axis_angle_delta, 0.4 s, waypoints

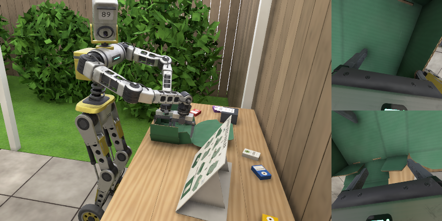R 544 -132 76, -5 0 -100, 100 5 -5, 110. L 418 -5 16, 1 -14 -99, -100 -7 0, 104. Base. Camera 742 -1380 749, -21 90 -39, 97 25 5

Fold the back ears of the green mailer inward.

right position: -4.5 0.2 1.9; rotation: -0.08 1.00 0.01 6.9
left position: -0.2 0.0 -1.1; rotation: -0.17 0.98 -0.12 2.9; gripper: 10.4
base: 0.0 0.0 0.0
